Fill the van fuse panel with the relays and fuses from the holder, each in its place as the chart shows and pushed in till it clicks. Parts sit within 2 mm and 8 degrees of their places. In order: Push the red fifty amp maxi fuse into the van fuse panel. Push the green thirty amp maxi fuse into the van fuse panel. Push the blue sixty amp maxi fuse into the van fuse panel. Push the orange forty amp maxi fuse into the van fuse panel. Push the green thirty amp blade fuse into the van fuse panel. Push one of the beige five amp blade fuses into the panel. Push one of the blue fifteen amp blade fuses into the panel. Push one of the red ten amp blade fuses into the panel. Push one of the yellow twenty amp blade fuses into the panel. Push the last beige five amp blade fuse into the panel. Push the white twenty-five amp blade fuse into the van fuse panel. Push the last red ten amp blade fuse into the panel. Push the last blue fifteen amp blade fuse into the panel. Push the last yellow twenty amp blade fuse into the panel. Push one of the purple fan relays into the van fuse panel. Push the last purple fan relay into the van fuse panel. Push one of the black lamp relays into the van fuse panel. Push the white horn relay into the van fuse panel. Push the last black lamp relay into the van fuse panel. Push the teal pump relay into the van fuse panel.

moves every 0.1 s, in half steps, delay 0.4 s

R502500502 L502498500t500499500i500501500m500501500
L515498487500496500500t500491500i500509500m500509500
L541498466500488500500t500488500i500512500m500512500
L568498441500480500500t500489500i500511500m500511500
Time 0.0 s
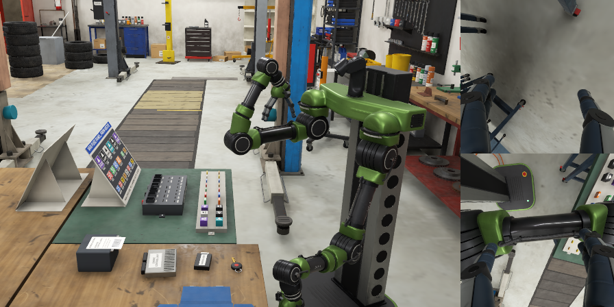C520 R555627732500600500408500460126t500425646i512574647m488574647e510651712 L545777558465588467583545532126t500575645i512426647m488426647e615730626

L589498424500474500500t500489500i500511500m500511500
L591498424500474500500t500489500i500511500m500511500
L581498437498476500500t500489500i500511500m500511500
L558498456498484500500t500489500i500511500m500511500
L535498477t500489500i500511500m500511500
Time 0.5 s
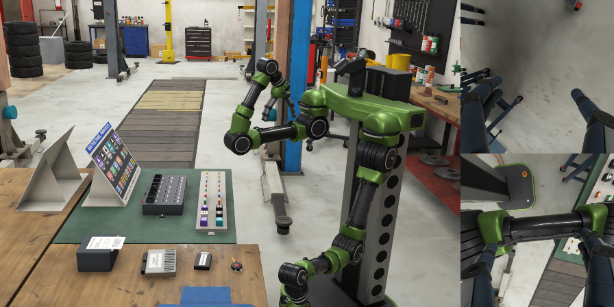C520 R555627732500600500408500460126t500425646i512574647m488574647e510651712 L552777551468588465581545538108t500563646i512438647m488438647e616730625

Lt500489500i500511500m500511500
Lt500489500i500512500m500512500
Lt500489500i500512500m500512500
Lt500488500i500512500m500512500
Lt500488500i500512500m500512500
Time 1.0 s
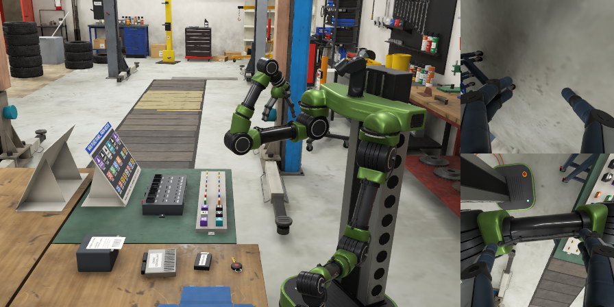C520 R555627732500600500408500460126t500425646i512574647m488574647e510651712 L565777541472588461576545547075t500547646i512454647m488454647e620730622

Lt500487500i500513500m500513500
L500498502t500487500i500513500m500513500
Lt500497499i500502499m500502499
Lt500490497i500508498m500508498
Lt500495500i500505500m500505500
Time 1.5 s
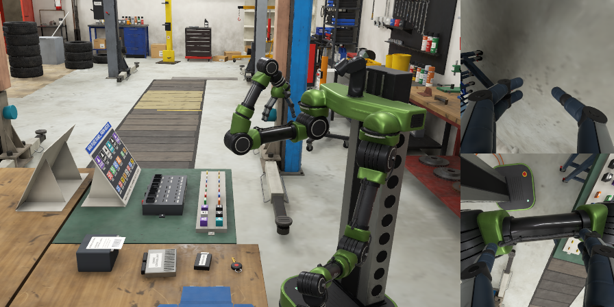C520 R555627732500600500408500460126t500425646i512574647m488574647e510651712 L565777540472588461576545547042t500530646i512471647m488471647e620730622

Lt500491497i500507498m500507498
Lt500484494i500513496m500513496
Lt500501500i500499500m500499500
R502498502 L502496502t500498500i500502500m500502500
R502494502 L502492502t500509504i500495503m500495503
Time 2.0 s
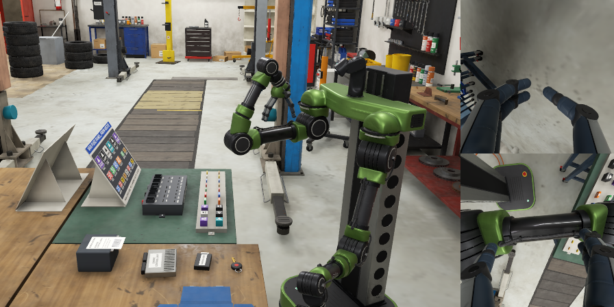C520 R555627732500600500408500460126t500425646i512574647m488574647e510651712 L565777541472588461576545547017t500517645i512483646m488483646e620730622

R502488502e500492500 L502486502e498488498
R502480502e500484500 L500478500e498478498
R502470502e500474500 L500470500e498466498
R502462502e500466500 L500462500e498460498
R502454502e500456500 L500452502e498452498
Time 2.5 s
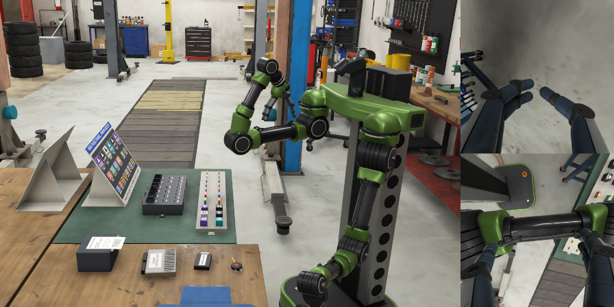C520 R555627732500600500408500460126t500425646i512574647m488574647e510651712 L565777541472588461576545547011t500514644i512486646m488486646e620730622

R502444502e500448500 L502442502e498446498
R502436502e500440500 L502434502e498442498
R502432502e500434500 L502430502e498442496
R502436502e500440500 L500436500e498442496
R500440502e500444500 L500438500e496442496
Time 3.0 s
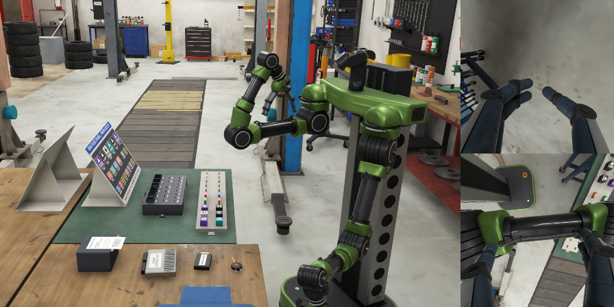C520 R555620732500600500408500460126t500425646i512574647m488574647e510644712 L565770541472588461576545547015t500517645i512485647m488485647e620724622

R500444502e500446500 L500442500e498442498
R500444502e500448502 L502442502e498442498
R502444502e500446500 L502442502e498442498
R502442502e500446500 L502442502e498442498
R502440502e500444500 L500440502e498442498
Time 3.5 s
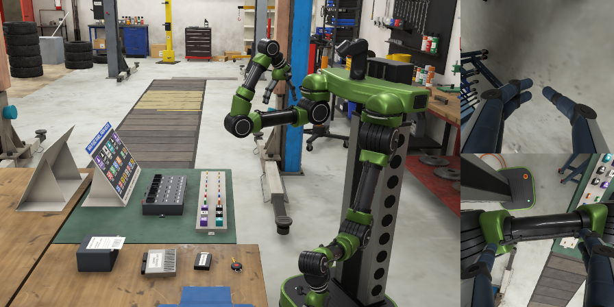C520 R555607732500600500408500460126t500425646i512574647m488574647e510631712 L565757541472588461576545548015t500517645i512485647m488485647e620712622

R502440502e500442500 L500440502e498442498
R502442504e500446500 L500442502e498442498
R502442504e500446500 L502440500e498442498
R502444504e500448500 L502442500e498442498
R502442502e500446500 L502440500e498442498
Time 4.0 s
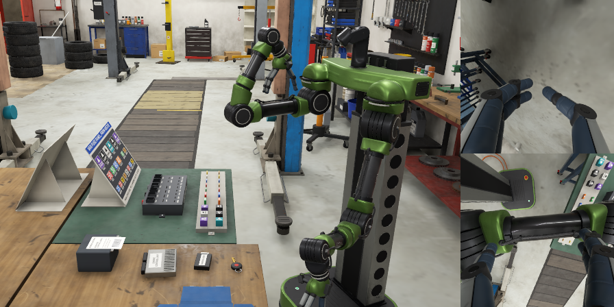C520 R555595731500600500408500460126t500425646i512574647m488574647e510620712 L565745541472588461576545548015t500517645i512485647m488485647e620700622

R502444502e500448500 L500442502e498442498
R502444502e500448500 L500444502e498442498
R502444502e500448500 L500442502e498442498
R502442502e500444500 L502440502e498442498
R502442502e500446500 L502442502e498442498
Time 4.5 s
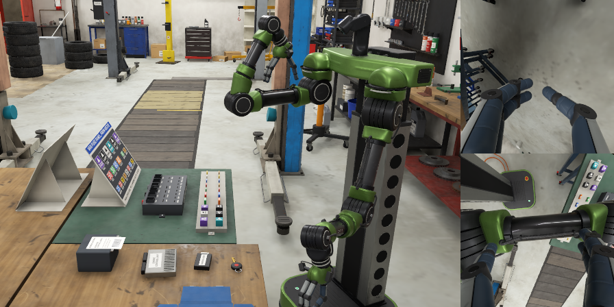C520 R555583732500600500408500460126t500425646i512574647m488574647e510608712 L565733541472588461576545547015t500517645i512485647m488485647e620689622

R502442502e500446500 L502442502e498442498
R502442502e500446500 L502442502e498442498
R502442502e500446500 L502440502e498442496
R502442502e500446500 L500440502e498442496
R502444504e500448500 L500442500e496442496
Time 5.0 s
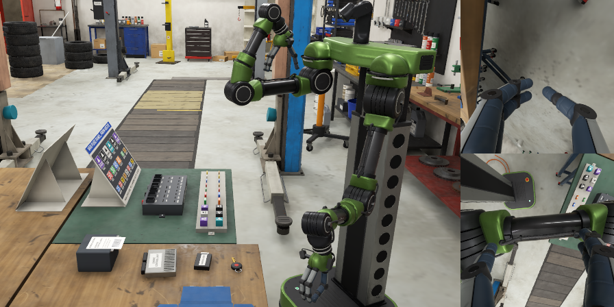C520 R555571732500600500408500460126t500425646i512574647m488574647e510596712 L565721541472588461576545547015t500517645i512485647m488485647e620677622

R502446504e500448500 L500444500e498442496
R502444504e500448500 L502444500e498442498
R502444502e500448500 L502442502e498442498
R502442502e500446500 L502440502e498442498
R502444502e500446500 L502442502e498442498
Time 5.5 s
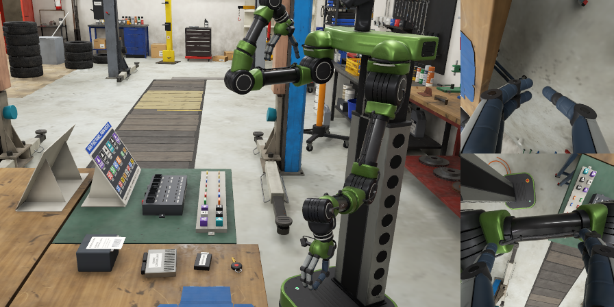C520 R555560732500600500408500460126t500425646i512574647m488574647e510584712 L565710541472588461576545547015t500517645i512485647m488485647e620665622

R502444502e500448500 L502442502e498442498
R502444502e500448500 L502444502e498442498
R502448502e500452500 L500446502e498442498
R502454504e502458500 L500454502e498442498
R502462504e500466502 L500462502e498452498
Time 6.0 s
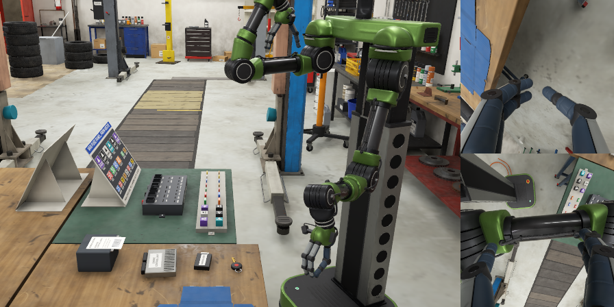C520 R555548732500600500408500460126t500425646i512574647m488574647e510573712 L565698541472588461576545547015t500517645i512485647m488485647e620654622

R502472504 L502470502e498466498
R502482502 L502480502e498480498
R502490502
hold
hold
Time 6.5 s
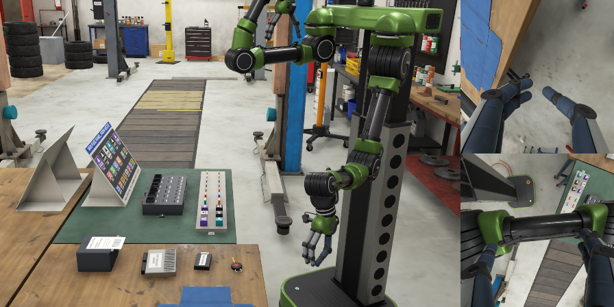C520 R555539732500600500408500460126t500425646i512574647m488574647e510563712 L565689541472588461576545547015t500517645i512485647m488485647e620642622

hold
B504499497
B511498490
B521496480
B530493472
B538491465
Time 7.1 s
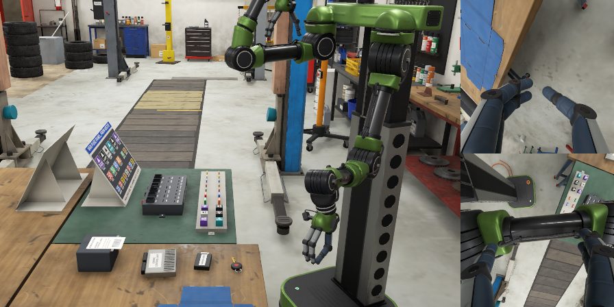C520 R555537731500600500408500460126t500425646i512574647m488574647e510561712 L565687541472588461576545547015t500517645i512485647m488485647e620640622

B544490459
B548489454
B551487452
B552487451
B552488451
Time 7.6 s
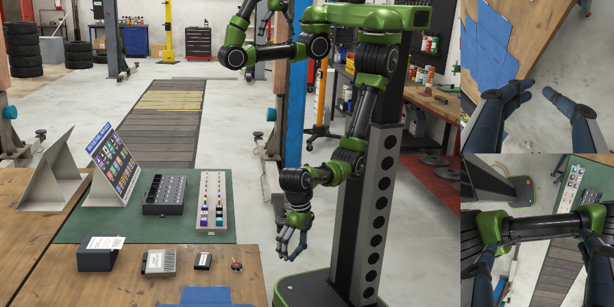C520 R546537735500600500405500467126t500425646i512574647m488574647e498561720 L540687544469588463579545541015t500517645i512485647m488485647e601640621

B549488453
B544489458
B538491464
B531493471
B523495479
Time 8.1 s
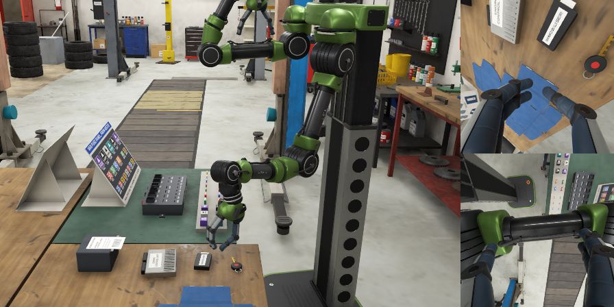C520 R525537747500600500401500485126t500425646i512574647m488574647e476561740 L486687560463588469585545527015t500517645i512485647m488485647e560640625

B513497487
hold
hold
hold
hold
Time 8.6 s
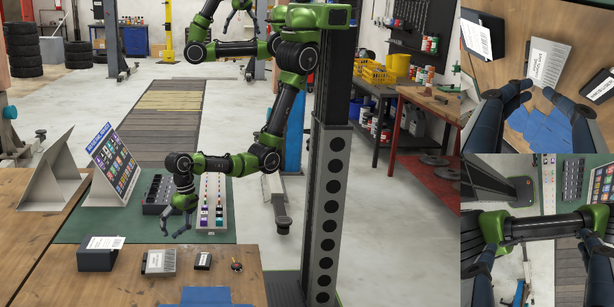C520 R511537759500600500400500497126t500425646i512574647m488574647e462560757 L450687577460588473588545516015t500517645i512485647m488485647e532640633

hold
hold
hold
hold
hold
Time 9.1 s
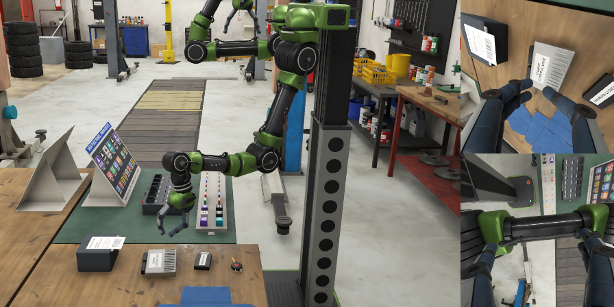C520 R512537759500600500400500498126t500425646i512574647m488574647e462561758 L449687578459588474588545516015t500517645i512485647m488485647e530640633

hold
hold
hold
E501500
E514506
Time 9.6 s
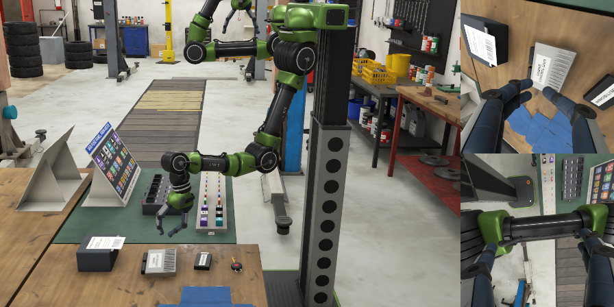C520 R511537759500600500400500498126t500425646i512574647m488574647e462561758 L448687578460588474588545516015t500517645i512485647m488485647e530640633

E541518
E571532
E590540
E587538
E562527
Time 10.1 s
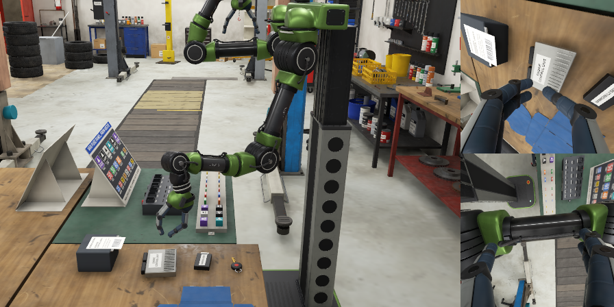C520 R511537759500600500400500498126t500425646i512574647m488574647e462561758 L448687578460588474588545516015t500517645i512485647m488485647e530640633

hold
hold
hold
hold
hold
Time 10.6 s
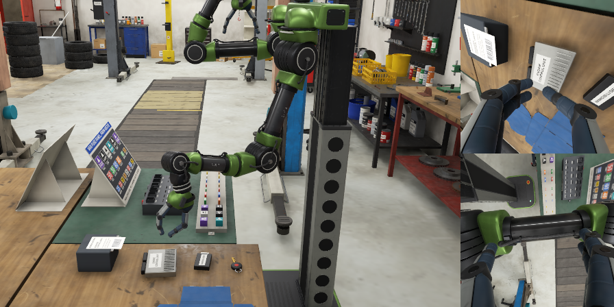C520 R511537759500600500400500498126t500425646i512574647m488574647e462561758 L448687578460588474588545516015t500517645i512485647m488485647e530640633

hold
L506500516500510502500
L511502534500522504500
L515502554498536506500
L517502566498544506500
L518500572498548506500
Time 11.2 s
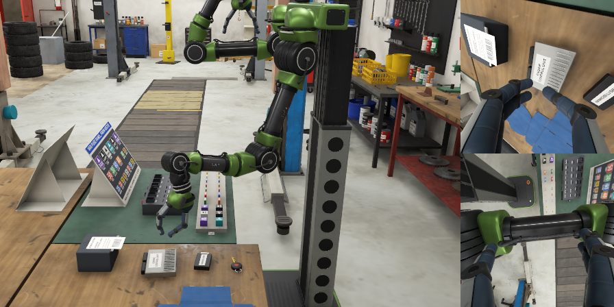C520 R511537759500600500400500498126t500425646i512574647m488574647e462561758 L448687578459588474588545515015t500517645i512485647m488485647e530640633

L518500576498550506500
L518502574498550506500
L518502574496552504500
L518502572496552502500
L518500570496552502500
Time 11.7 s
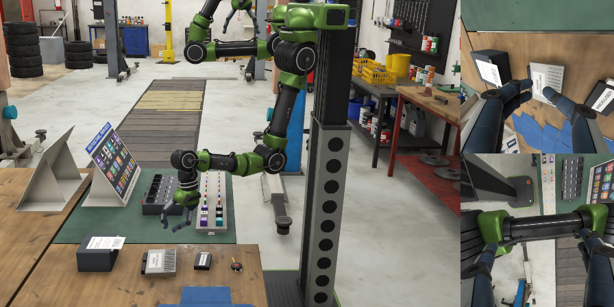C520 R511537759500600500400500498126t500425646i512574647m488574647e462561758 L450688590451586485587548492015t500517645i512485647m488485647e538643639

L518500570496550502500
L516500568496550500500
L516502568496550500500
L517502566494550500500
L517502566494550500500
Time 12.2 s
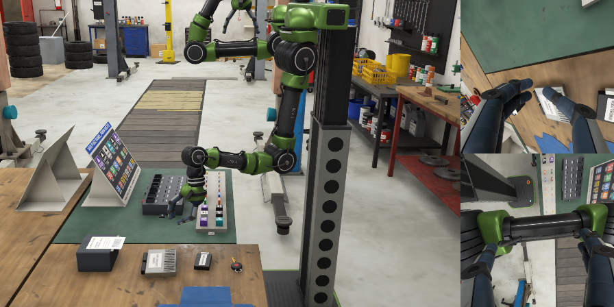C520 R511537759500600500400500498126t500425646i512574647m488574647e462561758 L454688605447585502577550460015t500517645i512485647m488485647e548645645

L517500566494550498500
L515500566494550498500
L515500564494552498500
L515500562492552498500
L515500562492550500500
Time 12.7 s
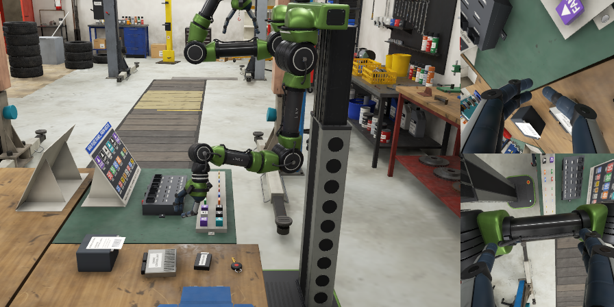C520 R511537759500600500400500498126t500425646i512574647m488574647e462561758 L457689620450585517558547434015t500517645i512485647m488485647e555646648

L515502562492550500500
L515502560492550498500
L515500560492550498500
L513500558492550498500
L513500558492550500500
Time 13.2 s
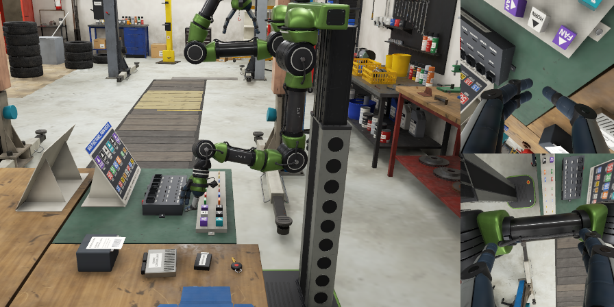C520 R511537759500600500400500498126t500425646i512574647m488574647e462561758 L460689633460587529531542415015t500517645i512485647m488485647e560646650

L513500558490550500500
L513500558490550500500
L513500558490550500500
L513502556490550500500
L513502556490550500500
